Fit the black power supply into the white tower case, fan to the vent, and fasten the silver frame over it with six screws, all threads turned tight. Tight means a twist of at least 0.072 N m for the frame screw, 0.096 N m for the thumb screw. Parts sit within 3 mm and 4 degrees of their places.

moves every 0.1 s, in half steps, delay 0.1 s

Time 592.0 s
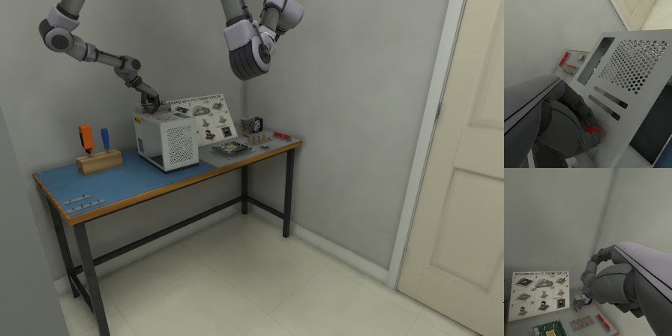C522 R508501581457579543502453588000t533578595i526610621m505540564r489538558l473536555e499508472 L376578631489598513406494465006t515465624i521444626m505445625r489460564l473462557e325494554

L498500501499520502500r500500497l500500498
L498500501495538505500t502485495m500506497l500500498
L498500501494550508500r500500497l500500498
L498500499494556508500t501483494i499511496m500507497l500499498
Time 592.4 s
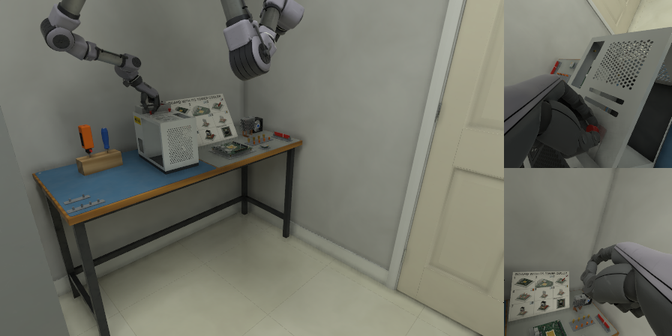C522 R508501581457579543502453588000t533578595i526610621m505540564r489538558l473536555e499508472 L376578631489598514401490493005t517465624i521443626m505446624r489460560l473462554e325493559

L498500499494556508500t500481493i499513495r500499497l500499498
L498500499494552508500t499487495i499511496m500504498l500499498
L498500501495536505500t498486495r500499498
Li499513495m500505497r500499499l500499499
